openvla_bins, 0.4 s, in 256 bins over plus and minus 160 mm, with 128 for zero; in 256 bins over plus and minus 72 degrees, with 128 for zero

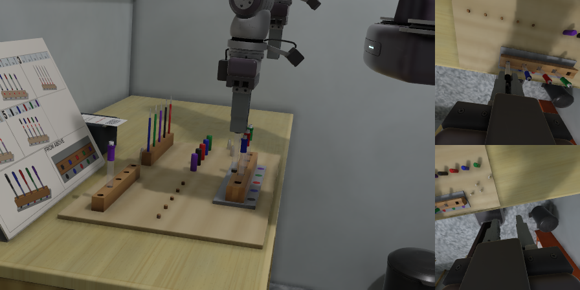R 142 -232 1373, -8 96 25, 17 -23 96, 34. L 39 -37 991, -9 96 25, 16 -23 96, 13. Base. Camera 369, 9 -96 -25

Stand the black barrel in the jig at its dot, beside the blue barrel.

128 128 128 128 128 128 93 131 136 130 128 128 128 0 128 128 128
